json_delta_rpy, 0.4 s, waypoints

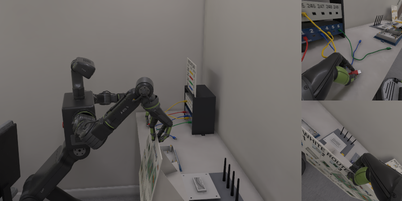R 321 -590 374, -27 1 -96, 96 0 -27, 0, tips 15 36 124, 21 49 125, 4 48 124, -12 45 120, -28 48 109. L 491 372 31, -32 -52 -79, -85 53 -1, 2, tips 15 -34 125, 16 -56 126, 6 -45 63, -10 -41 57, -22 -41 52. Base. Camera 71 -1679 905, 20 93 -32, 98 -21 -2

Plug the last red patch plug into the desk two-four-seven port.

{"right": {"position": {"x": 0.1, "y": -0.3, "z": -0.1}, "rotation": {"roll": -0.3, "pitch": 0.1, "yaw": -0.2}, "thumb": {"thumb_x": -1.2, "thumb_y": 26.9, "thumb_z": -12.0}, "index": {"index_x": -2.1, "index_y": -18.3, "index_z": -8.9}, "middle": {"middle_x": 0.9, "middle_y": -4.1, "middle_z": -2.1}, "ring": {"ring_x": 0.7, "ring_y": -4.4, "ring_z": -2.5}, "little": {"little_x": -0.4, "little_y": 0.1, "little_z": 0.1}}, "left": {"position": {"x": 0.0, "y": 0.0, "z": 4.0}, "rotation": {"roll": 0.0, "pitch": 0.1, "yaw": 0.0}, "grip": 0.00, "thumb": {"thumb_x": 4.3, "thumb_y": -33.1, "thumb_z": -14.9}, "index": {"index_x": 6.9, "index_y": 32.4, "index_z": -17.0}, "middle": {"middle_x": 0.0, "middle_y": 0.5, "middle_z": -0.1}, "ring": {"ring_x": -0.5, "ring_y": 0.3, "ring_z": 0.2}, "little": {"little_x": 0.4, "little_y": -0.1, "little_z": -0.2}}, "base": {"forward": 0.2, "left": 0.0, "turn_left": -0.1}}
